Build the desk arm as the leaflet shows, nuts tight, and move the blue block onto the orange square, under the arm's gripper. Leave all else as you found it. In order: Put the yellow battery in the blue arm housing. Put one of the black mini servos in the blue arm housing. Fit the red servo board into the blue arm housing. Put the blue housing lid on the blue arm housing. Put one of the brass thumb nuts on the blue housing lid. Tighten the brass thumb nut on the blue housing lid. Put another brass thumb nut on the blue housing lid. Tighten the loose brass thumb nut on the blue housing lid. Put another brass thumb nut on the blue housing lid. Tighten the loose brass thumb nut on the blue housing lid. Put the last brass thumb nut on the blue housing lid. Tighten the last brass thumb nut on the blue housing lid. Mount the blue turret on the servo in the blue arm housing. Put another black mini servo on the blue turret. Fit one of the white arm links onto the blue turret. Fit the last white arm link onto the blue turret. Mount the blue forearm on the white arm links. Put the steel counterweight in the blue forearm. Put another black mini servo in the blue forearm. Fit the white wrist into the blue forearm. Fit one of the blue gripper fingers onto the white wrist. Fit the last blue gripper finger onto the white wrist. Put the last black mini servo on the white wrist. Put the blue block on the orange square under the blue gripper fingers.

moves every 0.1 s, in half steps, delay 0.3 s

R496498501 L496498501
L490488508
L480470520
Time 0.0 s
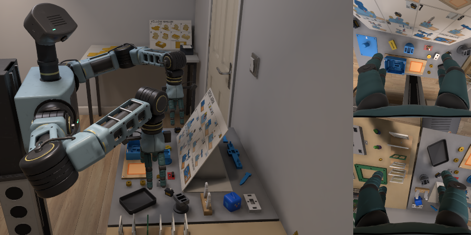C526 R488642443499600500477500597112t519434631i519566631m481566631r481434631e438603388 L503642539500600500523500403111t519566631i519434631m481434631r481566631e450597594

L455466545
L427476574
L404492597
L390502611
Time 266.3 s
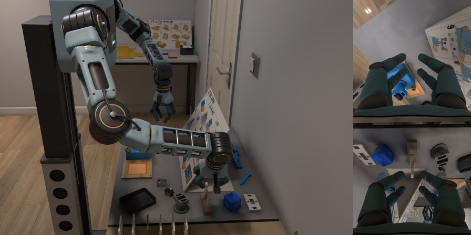C526 R533667465497587550400500494029t519478631i519523631m481522631r481477631e462595426 L491666583500600500592500460022t518519631i519481631m481481631r481519631e457579644

hold
R496498500
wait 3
R498516496t500505500i500495500m500494500r500506500
R499532492
R499542492t500505500i500495500m500494500r500506500
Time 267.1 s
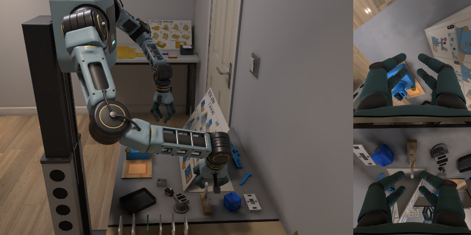C526 R533667465497587550400500494029t519478631i519523631m481522631r481477631e462595426 L491666583500600500592500460022t518519631i519481631m481481631r481519631e457579644

R496540494t500505500i500495500m500494500r500506500
R496528498t500505500i500495500m500494500r500506500
Rt500505500i500495500m500494500r500506500
Rt500505500i500495500m500494500r500506500
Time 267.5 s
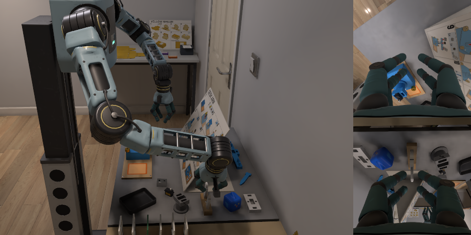C526 R533672464497587550400500494019t519483631i519518631m481517631r481483631e463597428 L491666583500600500592500460022t518519631i519481631m481481631r481519631e457579644

Rt500505500i500495500m500494500r500506500
Rt500505500i500495500m500494500r500506500
Rt500501499i500498499m500498499r500502499
Rt500509495i500484492m500486492r500514492
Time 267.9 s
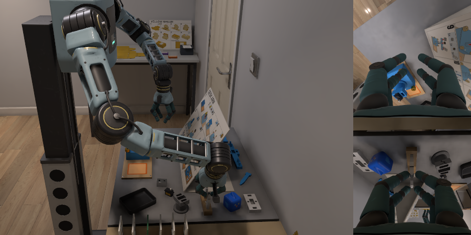C526 R532674464497587550400500494007t519489631i519512631m481510631r481490631e464597429 L491666583500600500592500460022t518519631i519481631m481481631r481519631e457579644

Rt500518489i500471482m500473482r500527482
Rt500524485i500464474m500466474r500534474
Rt500523486i500465475
Rt500522487
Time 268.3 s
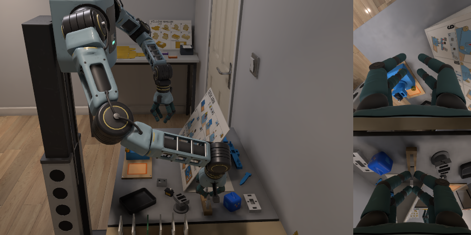C526 R532674464497587550400500494003t519491630i519510631m481506630r481494630e464597429 L491666583500600500592500460022t518519631i519481631m481481631r481519631e457579644

Rm500468476r500532476
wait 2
R500460502
R496422506
R480388527e471472456
R459382551
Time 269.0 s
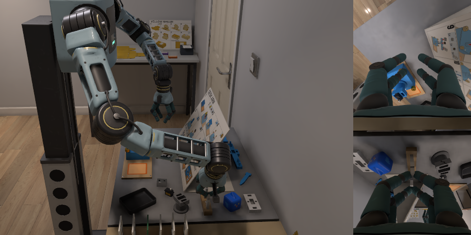C526 R532674464497587550400500494001t519492629i519510630m481505630r481495630e463597429 L491666583500600500592500460022t518519631i519481631m481481631r481519631e457579644

R434404586502498502500
R416434611
R405460628502498504500 L498500500
R401474638
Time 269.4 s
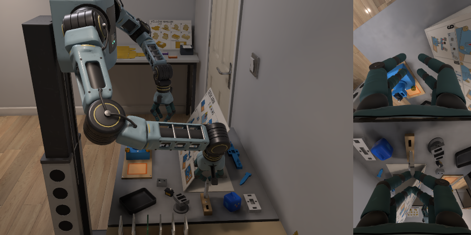C526 R528657470498587549400501494001t519492629i519510630m481505630r481495630e458592422 L491666583500600500592500460022t518519631i519481631m481481631r481519631e457579644

R399480640
R397484639
R397484639502498502500
R399484638502498502500e483550551
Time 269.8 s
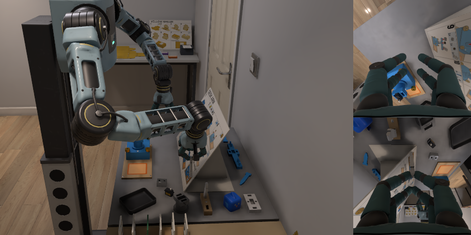C526 R516652487496587549400499493001t519492629i519510630m481505630r481495630e454593421 L491666583500600500592500460022t518519631i519481631m481481631r481519631e457579644

R399484638
R399484638502498502500
R399484638
R401484638
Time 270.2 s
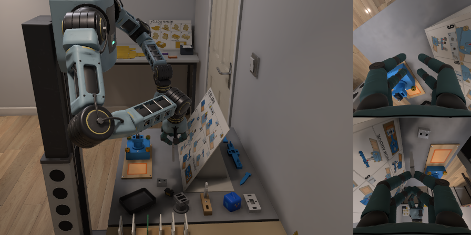C526 R498650512495587549400498492001t519492629i519510630m481505630r481495630e450600428 L491666583500600500592500460022t518519631i519481631m481481631r481519631e457579644

R401484638502500502500
R403488634
R408500624
R419512609
